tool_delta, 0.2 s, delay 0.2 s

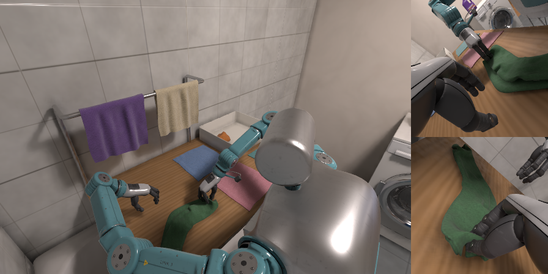R 1 735 658, -3 100 -2, -90 -4 -44, 3, tips 15 33 126, 21 50 126, 5 53 126. L -241 664 573, 17 98 10, -84 20 -50, 46, tips 15 -16 124, 21 -77 125, 4 -77 125. Base. Camera 762, -1 51 86, 100 1 0

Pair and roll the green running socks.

R491484483517500499497t501514496i499494498m500497498 L500500500500500500501t500500500i500499500m500500500 B500500500
